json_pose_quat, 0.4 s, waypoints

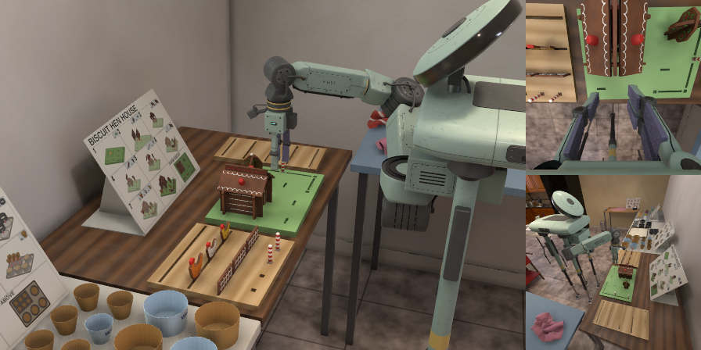R 589 -137 182, 0 -1 -100, 1 -100 1, 46. Base. Camera 116 1370 926, 29 -85 -45, -95 -33 1
{"arm": {"position": [0.589, -0.137, 0.182], "rotation": [0.006, 1.000, 0.004, 0.001], "gripper": 0.046}, "base": [0.000, 0.000, 0.000]}

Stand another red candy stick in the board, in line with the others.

{"arm": {"position": [0.553, 0.008, 0.164], "rotation": [0.001, 1.000, 0.000, -0.001]}}
